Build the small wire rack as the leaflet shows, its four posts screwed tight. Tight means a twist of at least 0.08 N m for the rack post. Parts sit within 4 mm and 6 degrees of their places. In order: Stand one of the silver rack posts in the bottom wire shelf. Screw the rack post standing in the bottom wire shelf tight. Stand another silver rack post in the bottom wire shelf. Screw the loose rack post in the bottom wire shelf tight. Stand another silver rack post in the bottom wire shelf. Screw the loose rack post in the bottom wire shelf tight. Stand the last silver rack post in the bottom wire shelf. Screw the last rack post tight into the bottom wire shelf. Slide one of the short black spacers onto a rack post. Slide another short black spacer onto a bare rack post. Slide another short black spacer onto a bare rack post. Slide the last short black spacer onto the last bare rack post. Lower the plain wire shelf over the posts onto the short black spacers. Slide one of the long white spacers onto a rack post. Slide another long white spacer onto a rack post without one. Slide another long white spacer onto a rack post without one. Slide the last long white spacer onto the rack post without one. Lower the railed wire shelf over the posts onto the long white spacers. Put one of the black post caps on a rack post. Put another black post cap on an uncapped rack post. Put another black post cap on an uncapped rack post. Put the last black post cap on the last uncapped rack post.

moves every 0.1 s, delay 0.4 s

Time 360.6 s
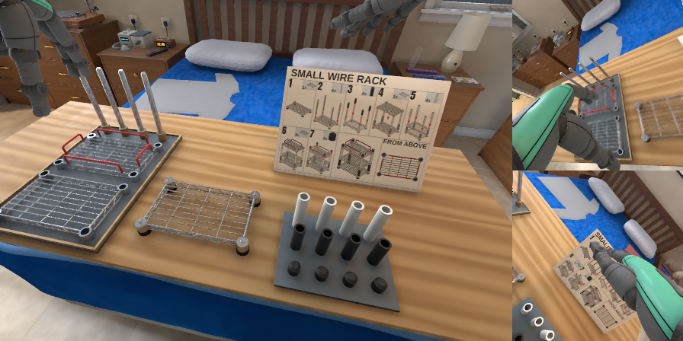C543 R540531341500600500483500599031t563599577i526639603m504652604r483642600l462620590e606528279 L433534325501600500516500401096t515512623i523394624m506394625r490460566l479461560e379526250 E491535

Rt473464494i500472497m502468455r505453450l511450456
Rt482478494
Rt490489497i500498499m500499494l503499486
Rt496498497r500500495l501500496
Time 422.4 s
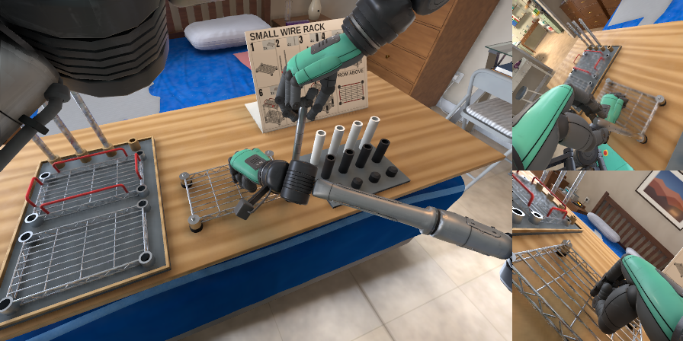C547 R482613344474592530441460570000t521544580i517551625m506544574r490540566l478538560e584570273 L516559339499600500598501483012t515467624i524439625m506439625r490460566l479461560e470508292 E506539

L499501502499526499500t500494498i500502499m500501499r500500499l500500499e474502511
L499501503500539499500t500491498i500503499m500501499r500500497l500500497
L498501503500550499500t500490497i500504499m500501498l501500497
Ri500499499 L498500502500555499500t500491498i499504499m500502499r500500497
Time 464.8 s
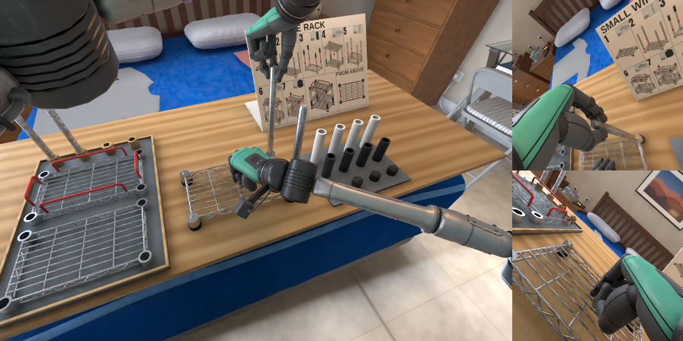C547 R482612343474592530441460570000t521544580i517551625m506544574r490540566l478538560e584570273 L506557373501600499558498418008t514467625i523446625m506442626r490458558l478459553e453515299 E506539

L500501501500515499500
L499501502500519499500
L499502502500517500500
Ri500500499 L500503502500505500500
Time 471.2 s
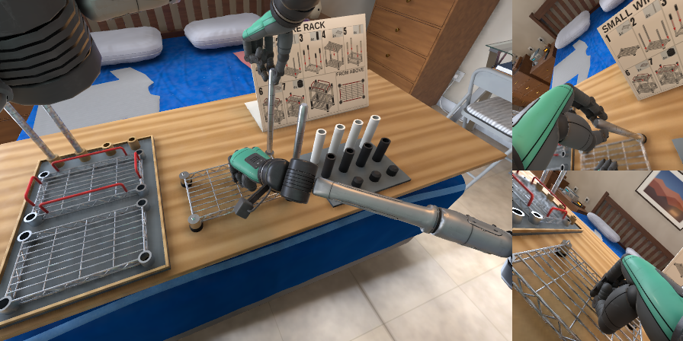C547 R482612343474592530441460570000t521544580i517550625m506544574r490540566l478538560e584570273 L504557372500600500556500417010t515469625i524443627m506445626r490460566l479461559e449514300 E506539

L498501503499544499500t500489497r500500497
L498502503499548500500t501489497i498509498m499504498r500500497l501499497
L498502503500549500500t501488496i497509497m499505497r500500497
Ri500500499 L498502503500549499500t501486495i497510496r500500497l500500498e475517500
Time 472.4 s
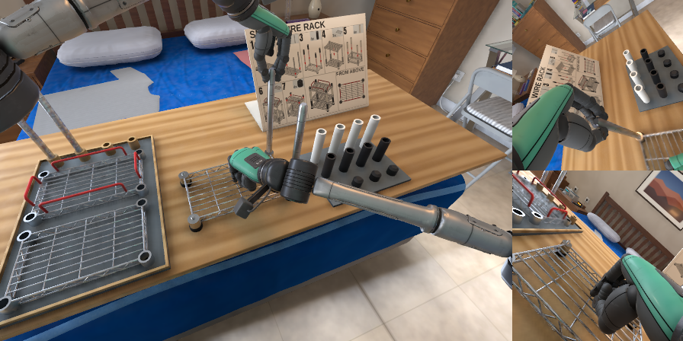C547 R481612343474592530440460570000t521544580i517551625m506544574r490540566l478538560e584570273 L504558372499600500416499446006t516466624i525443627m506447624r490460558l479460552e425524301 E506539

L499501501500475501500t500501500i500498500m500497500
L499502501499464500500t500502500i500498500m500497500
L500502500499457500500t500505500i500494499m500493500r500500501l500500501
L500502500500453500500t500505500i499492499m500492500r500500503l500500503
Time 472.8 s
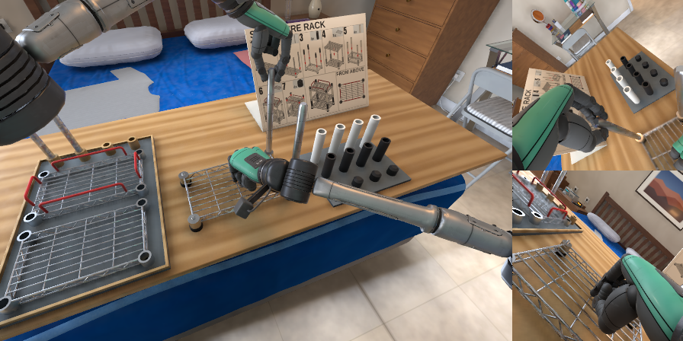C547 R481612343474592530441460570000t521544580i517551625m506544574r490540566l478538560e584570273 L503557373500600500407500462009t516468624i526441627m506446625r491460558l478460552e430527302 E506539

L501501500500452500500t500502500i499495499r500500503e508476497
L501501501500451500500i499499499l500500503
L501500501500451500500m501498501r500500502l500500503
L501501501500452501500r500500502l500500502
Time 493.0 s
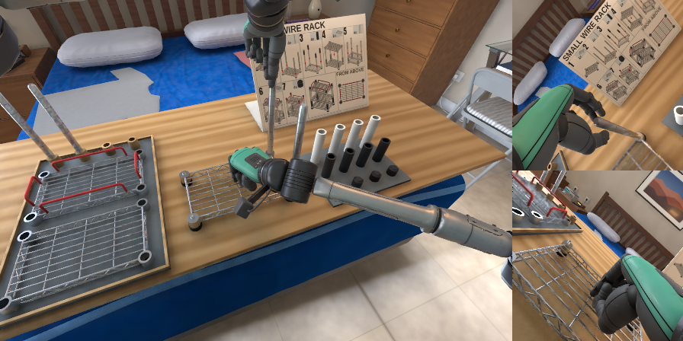C547 R482612343474592530441460570000t521544580i517551625m506544574r490540566l478538560e584570273 L504558372500600499509499400021t515471625i524434626m507435625r490460564l478460558e434510299 E506539

Ri500498499 L499501502499494500500
hold
hold
hold
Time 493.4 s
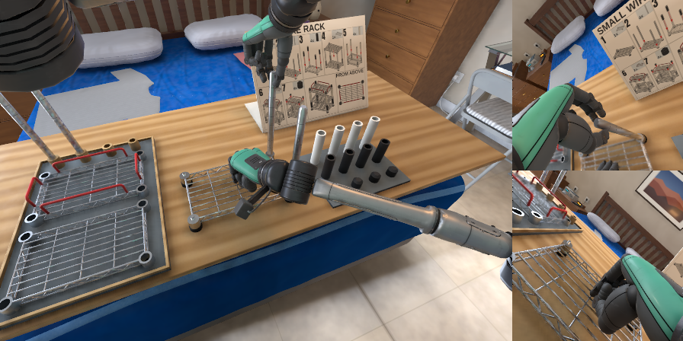C547 R482613344474592530441460570000t521544580i517550625m506544574r490540566l478538560e584570273 L504559372500600500554500416019t515470624i524436626m507436626r490460566l479461559e448510299 E506539

L501502501500501500500t500495500i500506500m500506500
Ri500499499
L501501501500501500500t500495500i500506500m500506500
L500501501500502500500t500500499i499502500m500506500
L500501501500504500500m500506499
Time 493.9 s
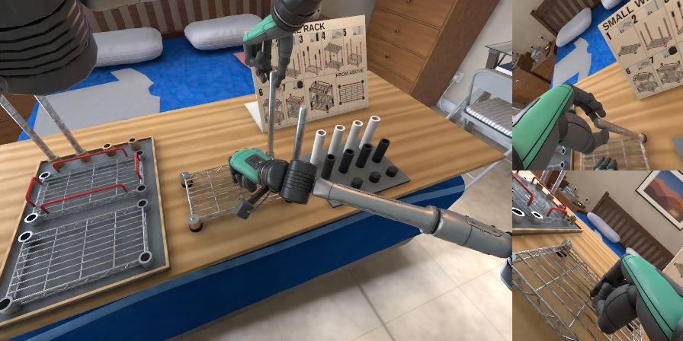C547 R482613344474592530441460570000t521544580i517550625m506544574r490540566l478538560e584570273 L504559372500600499558499419019t515470624i524436626m507436626r490460566l479461559e450511299 E506539

L500501502500508500500t500496499i499505499m500502499
Ri500500499 L500501502499516500500t500490498i499507498m499502498r500500498l500500499
L499501502499525500500t501488497i499507497m499503497r500500497l500500497e473496500
L499501502499536499500r500500497l501500497
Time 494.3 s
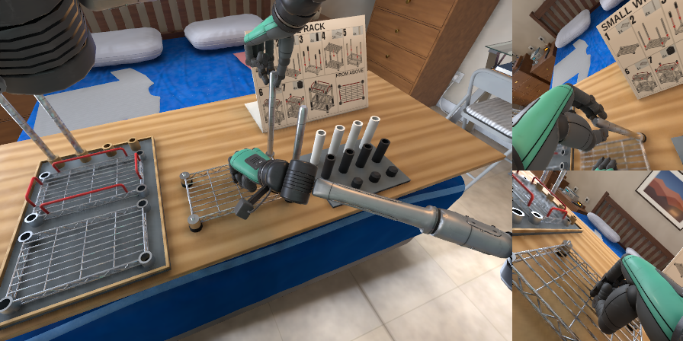C547 R482613344474592530441460570000t521544580i517550625m506544574r490540566l478538560e584570273 L504559371500600500557500418010t515467625i524440626m507443626r490460566l479461559e450511299 E506539

L499501503500544499500r500500497
L499501503500548499500t501489497i499509498m500503499r500500497l501499498e461508500
L499501503500549499500t501488497m500504499r500500497l500500498
Ri500501500 L500501503499549499500t501487496i498510497r500500497l500500498
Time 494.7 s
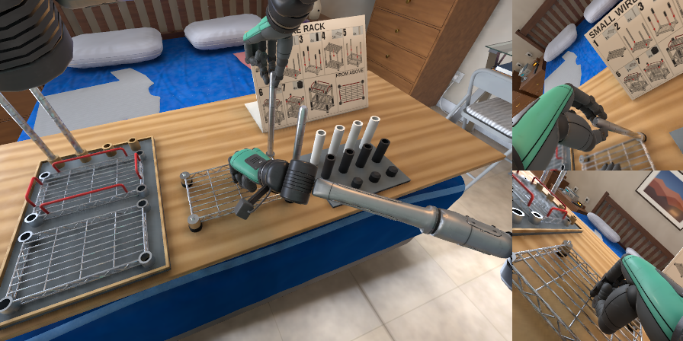C547 R482613343474592530441460570000t521544580i517550625m506544574r490540566l478538560e584570273 L504559371500600500538500408007t515466624i524441626m506445625r490460565l479461558e443510299 E506539

L500501504499549499500m500504498r500500497l500500498
L500501504500548499500l500499498
L499501504500547499500
L499501503500542499500r500499498l500499498e514516506
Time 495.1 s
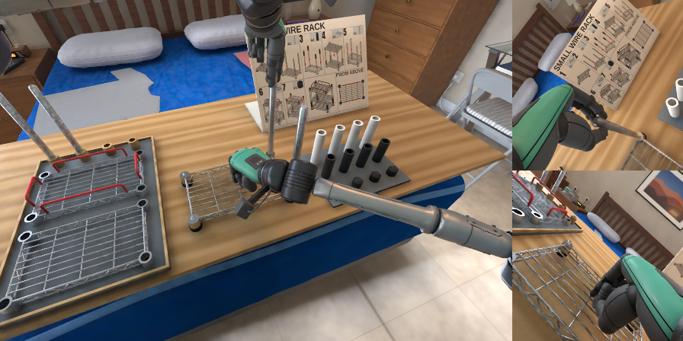C547 R482613343474592530441460570000t521544580i517550625m506544574r490540566l478538560e584570273 L504559371499600500475500403006t515465624i525441626m506445625r490460561l479460555e428512299 E506539

L500501503500533499500t500490497i498507497m500502499r500499499l500499499
L500501503500518500500t500497499i499503499m500501500l500500501
L500501502500502500500t500501500i500499500m500499500r500501501
L499501501500487500500t500501500i500499500m500499500l500501501
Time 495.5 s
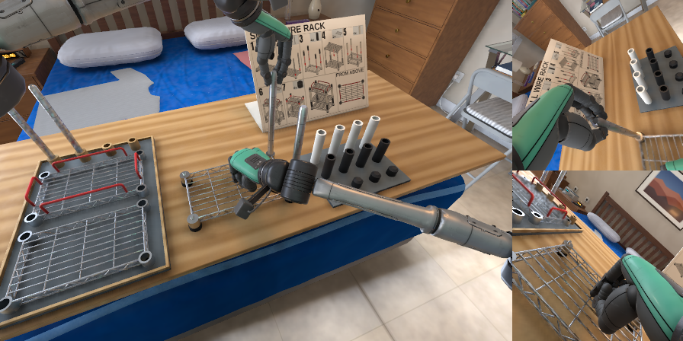C547 R482613343474592530441460570000t521544580i517550625m506544574r490540566l478538560e584570273 L504559372499600500420499439006t515465624i525441626m506446625r490460558l479460553e425522300 E506539

L499501501500475500500t500502500i500498500m500498500
L499501501500464501500t500502500i500498500m500497500
L500501501500457501500t500505500i500494500m500493500r500500501l501500501e490474492
L500501501500453500500i499495499m500491500r500500502
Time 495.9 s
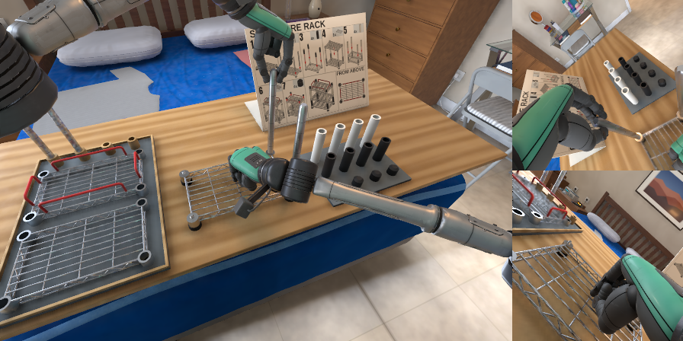C547 R481612343474592530441460570000t521544580i517551625m506544574r490540566l478538560e584570273 L504558372500600500407500464008t516466624i525440626m506445625r491460558l478459553e430524301 E506539

L500501501500452500500i499497499m500494500r499499505l500500502
L500502500500451500500r500500505
L501501501500451500500i500501500r500500503l501502503e531481499
L501501502500451500500r500500502l501502503
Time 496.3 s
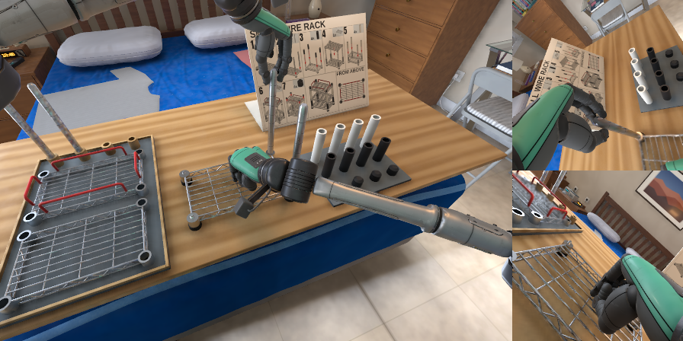C547 R482612343474592530441460570000t521544580i517551625m506544574r490540566l478538560e584570273 L504558372499600500432499427015t515469624i525437626m506441625r491460558l478460553e424519299 E506539

L500501502500453501500t500498500i500502500m500501500r500499503l500500504
L500502500499459501500t500495499r500499502
L501502501499467501500t500499500r500500501
L501502501499477500500
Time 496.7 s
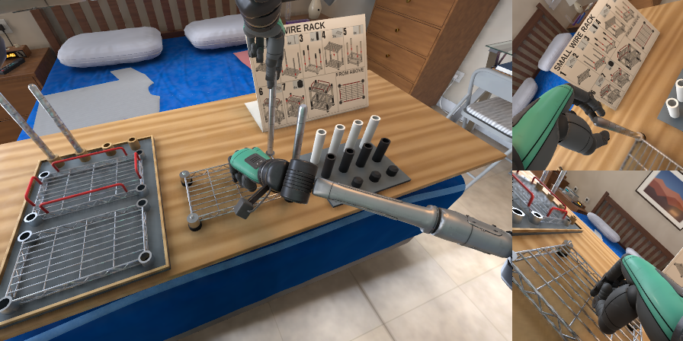C547 R482613343474592530441460570000t521544580i517551625m506544574r490540566l478538560e584570273 L504559371500600500492500400022t515472624i524434625m506435625r490460564l479461556e431510298 E506539

Ri500499499 L500502501499487500500
hold
hold
hold
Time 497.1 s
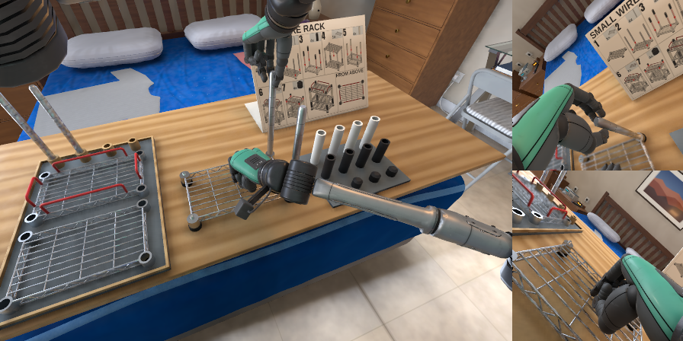C547 R482613344474592530441460570000t521544580i517551625m506544574r490540566l478538560e584570273 L504559371500600500548500412018t515469624i524436625m506436625r490460566l478461559e446510299 E506539

L500501503t500495500i500505500m500505500
hold
L500502503500501500500t500495500i500505500m500505500
Ri500498499 L499502502500502500500i500504500m500505500
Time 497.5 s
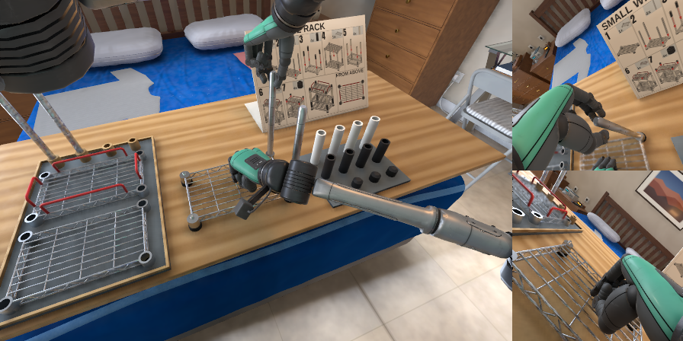C547 R482613344474592530441460570000t521544580i517551625m506544574r490540566l478538560e584570273 L504559371500600500558499418019t515470624i524436625m506436625r490460566l478461560e450510298 E506539

L499502502500504500500t500501500i500501500m500505500
L499501502500507500500m500505500e492495499
L500501502500516500500m500503500
L500501502499525500500t500493498i499505499m500501499
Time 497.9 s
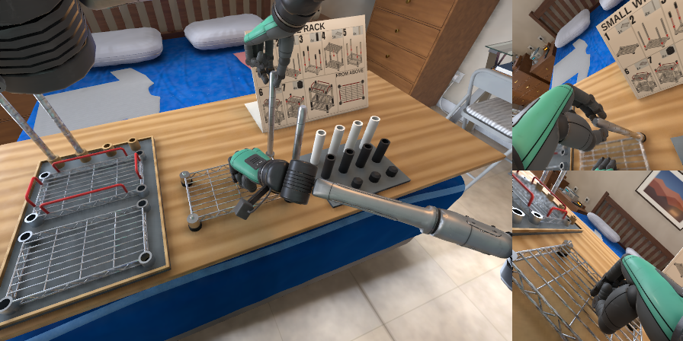C547 R482613344474592530441460570000t521544580i517551625m506544574r490540566l478538560e584570273 L504559371500600500557500418010t515466625i524440626m506441625r490460566l478461560e450511298 E506539

L499501503499536500500t501488497i499507498m500502498r500500497l501500497
Ri500498499 L499501503500544499500e458501499
L499501502500548499500i499507498r500500497
L499501503500549499500t501489497m500502499r500500497l501500498
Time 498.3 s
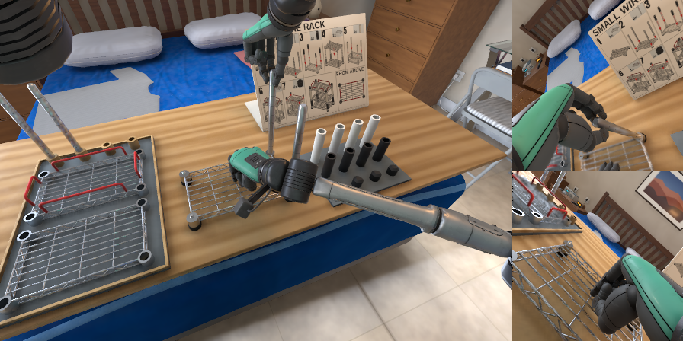C547 R481612343474592530441460570000t521544580i517551625m506544574r490540566l478538560e584570273 L504558371500600500543500410010t515468625i524440626m506446626r490460566l478461560e446508298 E506539

L500501503499549499500t501488496i498509497m500503498r500500497l500500498
L500501504499548499500t501487496m500504498r500500497l500500498
L500501504499548499500r500500497l500500498
L500501504500548499500l500499498e507521506
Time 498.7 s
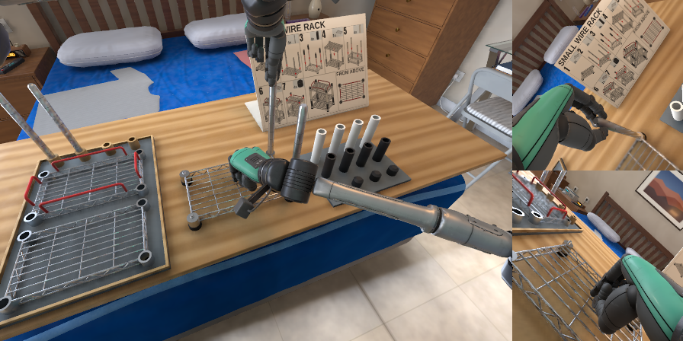C547 R482612343474592530441460570000t521544580i517551625m506544574r490540566l478538560e584570273 L504558371499600500484500401007t515465624i525441626m506445625r490460563l479461557e432509298 E506539

L500501503500542499500i498510497r500499498l500499498
L500501502500533499500t500491497i498507498m500503499
L500501502t500497499i499503499m500501500r500500501l500501500
L500501502500503500500t500501500i500499500m500499500l500501501
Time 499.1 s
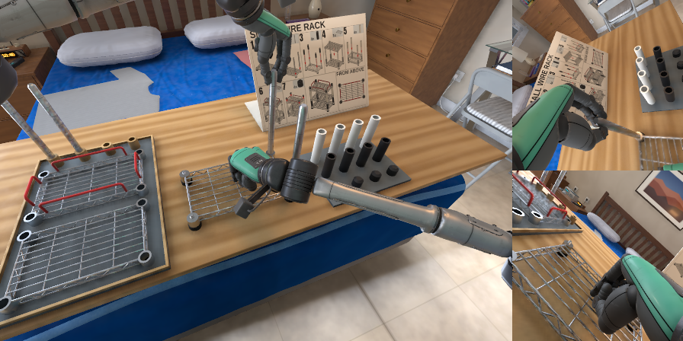C547 R482612343474592530441460570000t521544580i517551625m506544574r490540566l478538560e584570273 L504558372499600499426499433006t516465624i524441626m507446624r491460559l479461554e425519300 E506539

L499501501500487501500t500501500i500499500m500498500
L499501501500475501500t500501500i500498500m500497500
L499501501500464500500t500502500i500498500m500497500
L499501501500457500500t500505500i500494499m500493500r500500501l500500501e489476493
